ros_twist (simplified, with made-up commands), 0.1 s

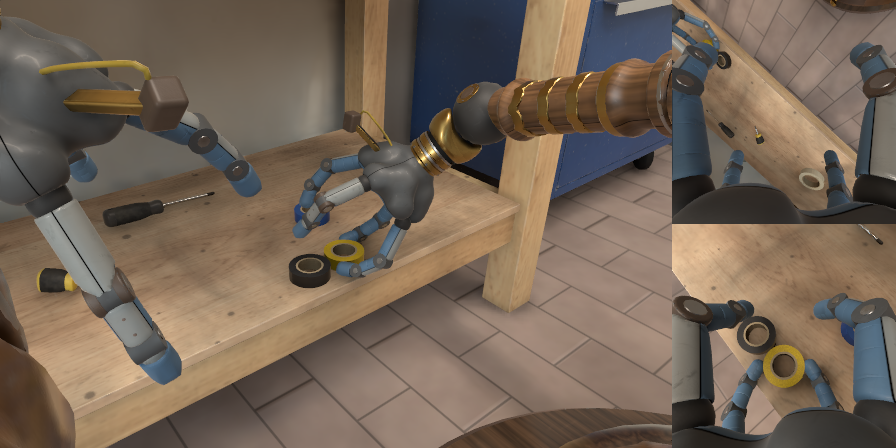R 656 -155 49, 48 57 -67, 23 -82 -53, 101, tips 0 -63 179, 62 0 179, -3 58 178, -59 3 178. L 449 195 260, 19 -35 -92, -96 11 -24, 195, tips 0 110 179, 110 0 179, 0 -110 179, -110 0 179. Camera 62 281 487, 69 -53 -50, -61 -79 0

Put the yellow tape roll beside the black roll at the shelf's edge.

right_twist: {linear: {x: 0.001, y: 0.014, z: 0.017}, angular: {x: 0.00, y: 0.00, z: 0.00}}
right_gripper: {position: 0.121}
right_thumb: {thumb_x: 0.000, thumb_y: 0.000, thumb_z: 0.000}
right_index: {index_x: 0.000, index_y: 0.000, index_z: 0.000}
right_middle: {middle_x: 0.007, middle_y: 0.021, middle_z: 0.005}
right_ring: {ring_x: -0.023, ring_y: -0.004, ring_z: 0.006}
left_twist: {linear: {x: 0.000, y: 0.000, z: 0.000}, angular: {x: 0.00, y: 0.00, z: 0.00}}
left_gripper: {position: 0.195}
left_thumb: {thumb_x: 0.000, thumb_y: 0.000, thumb_z: 0.000}
left_index: {index_x: 0.000, index_y: 0.000, index_z: 0.000}
left_middle: {middle_x: 0.000, middle_y: 0.000, middle_z: 0.000}
left_ring: {ring_x: 0.000, ring_y: 0.000, ring_z: 0.000}
